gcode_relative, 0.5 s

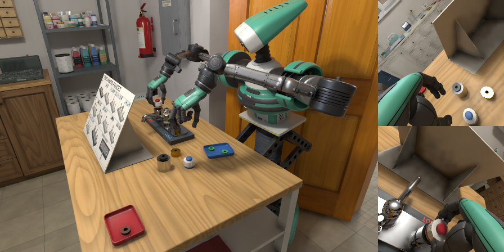R 486 -280 111, 0 0 -100, 100 -6 0, 32, tips 14 22 124, 25 69 125, 6 68 125, -10 40 61, -21 39 55. L 557 148 171, 0 0 -100, -97 26 0, 40, tips 15 -19 124, 24 -74 125, 7 -74 125, -10 -40 66, -21 -39 59. Base. Camera 904 801 519, -43 -79 -43, -87 49 -3

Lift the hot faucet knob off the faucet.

T1 G91 G1 X0.3 Y0.3 Z12.0 A0.0 B0.0 C0.0 S16.6
T1 M100 (thumb) -1.0 -9.3 6.2
T1 M100 (index) 0.3 6.4 2.4
T1 M100 (middle) 0.3 5.1 2.4
T1 M100 (ring) 0.2 0.8 -2.6
T1 M100 (little) -1.3 1.2 -3.6
